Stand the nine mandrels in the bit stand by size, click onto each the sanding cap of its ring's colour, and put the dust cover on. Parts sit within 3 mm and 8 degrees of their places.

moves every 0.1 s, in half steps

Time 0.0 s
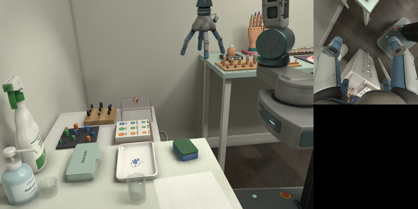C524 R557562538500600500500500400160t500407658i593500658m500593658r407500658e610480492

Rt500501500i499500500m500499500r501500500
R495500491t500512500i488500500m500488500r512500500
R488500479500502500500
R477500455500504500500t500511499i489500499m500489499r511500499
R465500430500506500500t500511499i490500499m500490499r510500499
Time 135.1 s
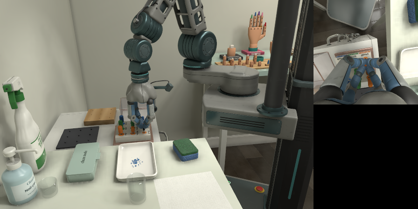C524 R490606445500600500424500435003t500488656i511500657m500511657r489500657e525484474

hold
hold
R500500500
hold
Rt500520487i468500476m499467475r533500476
R502506499t500526482i461500467m499459465r540500466
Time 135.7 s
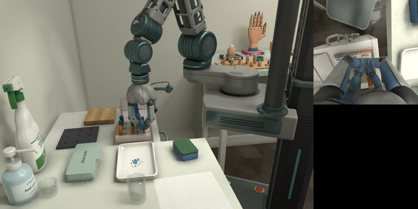C524 R490606445500600500424500435003t500488656i511500657m500511657r489500657e524484474

R502512499t500527481i460500465m499458463r541500464
R502516499m499458463
R502518499m499458463
R501520502
R501524502502500499500m499458463
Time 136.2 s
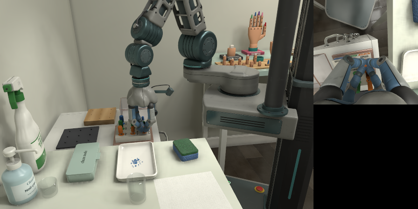C524 R490609445500600499424499435002t500489656i510500657m500510657r489500657e522485472

R503530501
R503534501
R503534503
hold
R503532501
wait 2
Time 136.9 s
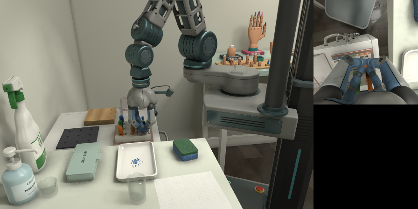C524 R490609444499600500424499435002t500489656i510500656m500510657r489500656e522486471

R503520501
R503510501t500521487i469500476m500467475r533500476
R503506501t500507496i488500493m500488493r512500493
R503502501t500499500i501500500m500501500r499500500
R503500501t500497500i503500500m500503500r497500500
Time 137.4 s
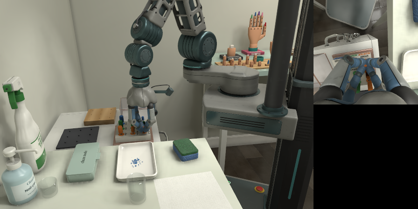C524 R490609445500600500424500435005t500488656i512500657m500512657r488500657e523485472

R501498502t500496500i504500500m500504500r496500500
R501486502
R501470502t500498500
R501442502t500498501i503500500m500504500r497500500
R500420504t500494501i508500500m500508500r493500500
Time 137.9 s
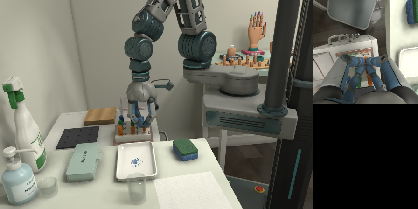C524 R490602445500600500424500435013t500483656i516500657m500516657r483500657e527483476

R495418527500498500500t500489501i512500501m500512500r489500501
R488430554500496500500
R482456579500492500500r494500500
R481480592500490500500
R479494598502490499500
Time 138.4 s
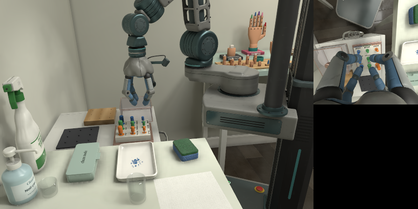C524 R487587460500600500427499431036t500473657i527500658m500527658r473500657e538480490

R477498600502492499500
R479500599500492500500
R481500599500492500500
R480502595502490499500
R481506588502490499500
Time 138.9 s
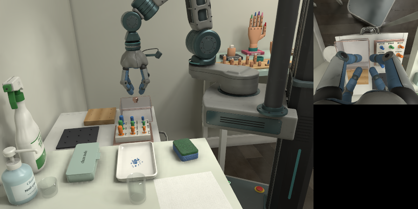C524 R481587486500600500433500425036t500472657i528500658m500528658r472500657e539481498

R486510565501492502500
R491510540501496502500
R496506517
hold
hold
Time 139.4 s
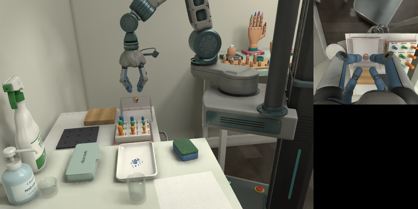C524 R479588496500600500436500423036t500472657i528500658m500528658r472500657e537482501

hold
R500518500
R500534500
R500548500
R502552499t500504500i494500500m500495500r504500500
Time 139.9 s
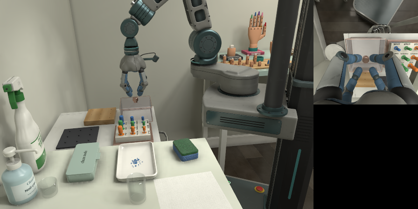C524 R478595496500600500436500423036t500472657i528500658m500528658r472500657e533483501

R502542499
R500526500t500505500i494500500m500495500r504500500e485510506
Rt500505500i494500500m500495500r504500500
R501502502t500505500i494500500m500495500r504500500
Rt500505500i494500500m500495500r504500500
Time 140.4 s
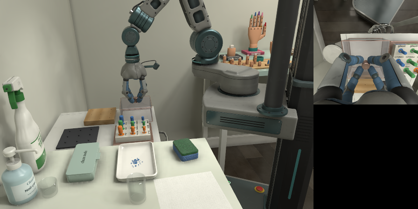C524 R479601496500600500436500423022t500480657i520500658m500521658r478500657e529484501

Rt500505500i499500499m500500499r504500500
Rt500504498i492500496m500493497r506500498
Rt500512493i478500488m500478489r519500490
Rt500516490i471500483m500471484r525500485
Ri473500484m500473484
Rm500474485
R500496500
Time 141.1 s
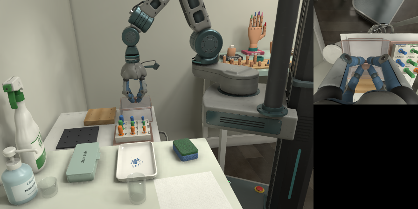C524 R479601496500600500436500423017t500483656i517500657m500519657r481500657e529485501

R500484500
R500470500
R499444498
R500420494t500516491i472500482m500472483r526500484
R501418470t500518490i469500480m500469481r529500482
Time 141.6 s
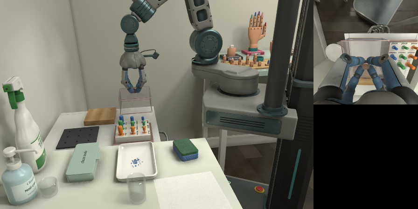C524 R479587495499600500436500423017t500483656i517500657m500519657r481500657e537482502

R500434442t500520488i466500477m500466477r532500479
R499460417500498500500t500521487i465500475m500465476r533500477
R499480404
R499494400
R499500400
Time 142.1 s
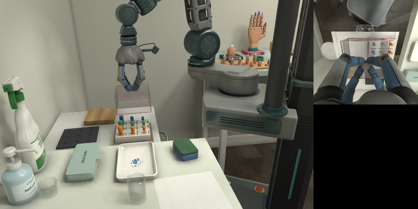C524 R479580472499600500437500422016t500483656i517500657m500519657r481500657e539481495

R501502404499498498500
R500504413
R499508434
R500510460
R500504483
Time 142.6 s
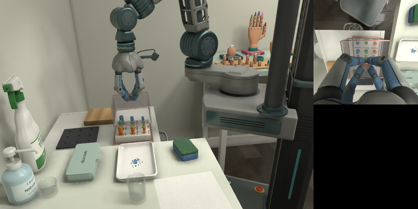C524 R479582454500600500437500422016t500483656i517500657m500519657r481500657e533481486

hold
hold
R501500502
R501502502
R500516500
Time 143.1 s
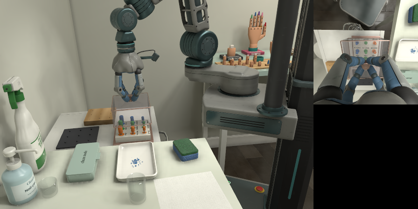C524 R479583454500600500438500422016t500483656i517500657m500519657r481500657e533481486

R498530501
R498546501
R500554500
R500552500
R500542500
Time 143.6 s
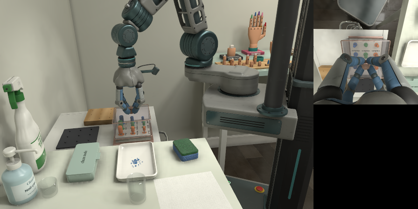C524 R479596454500600500437500422016t500483656i517500657m500519657r481500657e527483482

R500528500
R501514502
R501506502
hold
R500502500
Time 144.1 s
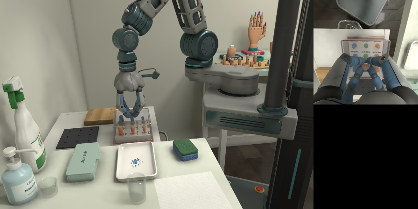C524 R479598454500600500437500422016t500483656i517500657m500518657r481500657e524484481

hold
Rt500516492i473501483m501472483r526501484
Rt500505497i490500495m500490495r509500495
Rt500499500i501500500m500501500r499500500
R500500500t500497500i503500500m500503500r497500500
R500498500t500495500i505500500m500505500r495500500
R500488500t500482500i520500499m500517499r483500500
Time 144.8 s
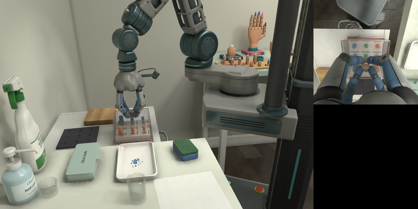C524 R479598454500600500437500422023t500479656i520500658m500522657r478500657e525484481

R502474499t500476500i526500499m500524499r476500500
R502448499t500481501i521500500m500519500r481500500
R504426499i511500500r490500500
R518418491
R539424483i501500500
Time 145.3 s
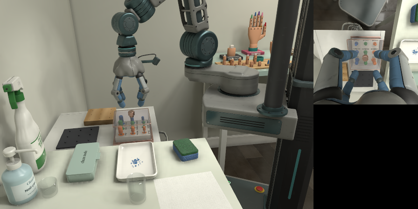C524 R480583454500600500438500422069t500456657i544500657m500544657r456500657e533481486

R559444474
R568464470
R555478475
R537488484
R517496494
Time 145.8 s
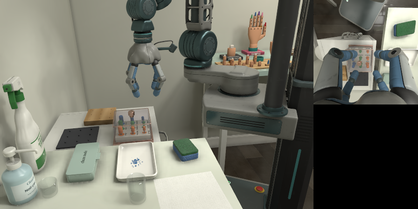C524 R494574448499600500437500422069t500456657i545500657m500544657r456500657e544480491

R506500498
hold
R500500500
hold
hold
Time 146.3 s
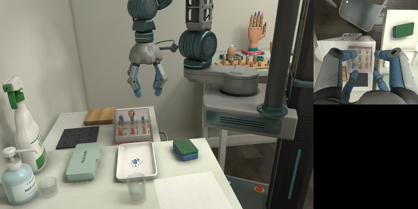C524 R495574448500600500438500422069t500456657i545500657m500544657r456500657e544480491

hold
hold
hold
hold
hold
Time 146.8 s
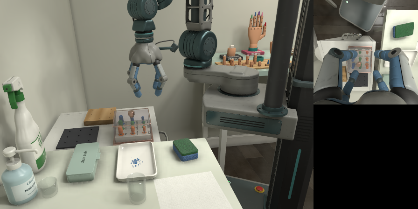C524 R495574448500600500438500422069t500456657i545500657m500544657r456500657e544480491

done
